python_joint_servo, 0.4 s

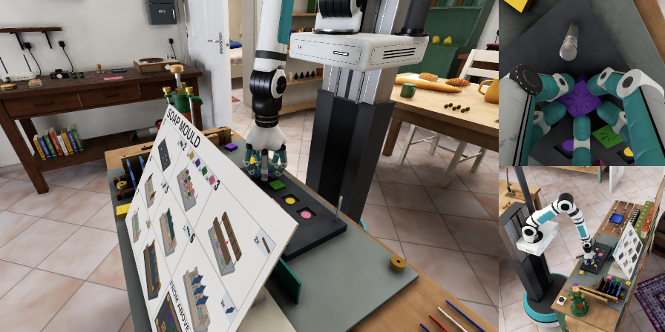R joints -24 49 120 2 12 -67, 435 167 49, -1 0 -100, 2 100 0, 33, tips 0 -25 147, 22 -7 147, 14 19 146, -15 20 146, -23 -8 146. Torso joints 781. Base. Camera 782 674 441, -43 -74 -52, -86 50 0
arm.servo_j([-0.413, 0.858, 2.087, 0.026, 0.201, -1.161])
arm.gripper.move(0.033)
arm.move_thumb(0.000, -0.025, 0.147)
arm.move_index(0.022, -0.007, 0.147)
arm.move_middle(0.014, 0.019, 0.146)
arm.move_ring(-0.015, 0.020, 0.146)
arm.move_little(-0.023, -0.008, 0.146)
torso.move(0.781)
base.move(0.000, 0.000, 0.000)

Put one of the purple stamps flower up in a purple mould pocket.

arm.gripper.move(0.036)
arm.move_thumb(0.000, -0.026, 0.147)
arm.move_index(0.023, -0.007, 0.147)
arm.move_middle(0.015, 0.021, 0.147)
arm.move_ring(-0.016, 0.021, 0.146)
arm.move_little(-0.026, -0.008, 0.146)
